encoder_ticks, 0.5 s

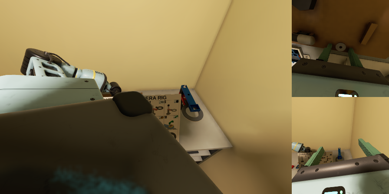R joints 87 33 -22 137 -111 69 22, 379 -63 1371, 52 85 -7, 84 -50 20, 110. L joints 85 107 -110 114 -92 53 64, 185 539 822, -8 -13 -99, 86 -51 0, 53. Torso joints 474. Base. Head 57 43. Camera 111 70 1400, 39 61 -69, 84 -54 0
3040,2429,1794,3611,789,2835,2301,110,3013,3263,799,3342,999,2653,2771,53,474,0,0,2048,2701,2541

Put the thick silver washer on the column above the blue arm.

3040,2428,1794,3611,789,2835,2301,110,3011,3261,797,3341,998,2649,2772,15,474,0,0,2048,2700,2540
